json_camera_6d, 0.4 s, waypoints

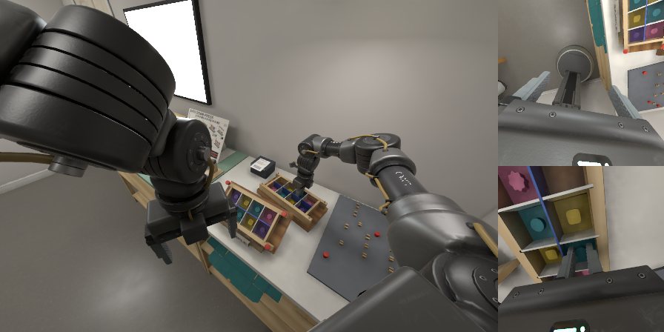R 256 143 847, -1 80 61, 74 -41 54, 20. L -90 145 316, 0 80 60, 91 -24 32, 110. Base. Camera 1546, 0 -80 -60
{"right": {"position": [0.256, 0.143, 0.847], "rotation": [-0.675, -0.450, 0.585, 0.738, -0.406, 0.539], "gripper": 0.020}, "left": {"position": [-0.090, 0.145, 0.316], "rotation": [-0.405, -0.552, 0.729, 0.914, -0.244, 0.323], "gripper": 0.110}, "base": [0.000, 0.000, 0.000]}

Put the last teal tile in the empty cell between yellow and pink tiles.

{"right": {"position": [0.256, 0.151, 0.853], "rotation": [-0.682, -0.445, 0.581, 0.732, -0.406, 0.548], "gripper": 0.000}, "left": {"position": [-0.089, 0.146, 0.316], "rotation": [-0.405, -0.552, 0.729, 0.914, -0.244, 0.323], "gripper": 0.110}, "base": [0.000, 0.000, 0.000]}
